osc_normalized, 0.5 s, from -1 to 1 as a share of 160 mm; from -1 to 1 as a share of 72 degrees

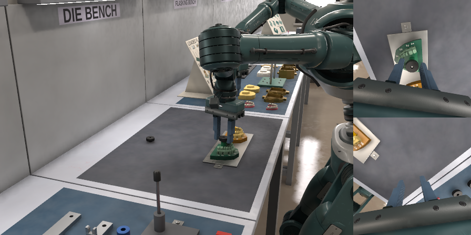R 399 -194 976, 0 0 -100, 86 -52 0, 36. L 348 140 924, 0 0 -100, 94 -34 0, 36. Base. Camera 100 1180 1355, 34 -88 -33, -93 -36 -1

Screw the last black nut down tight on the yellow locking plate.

[0.000, 0.000, 0.000, 0.000, 0.000, 0.000, 0.35, 0.011, -0.001, 0.124, -0.001, 0.000, 0.012, 0.34, 0.000, 0.000, 0.000]
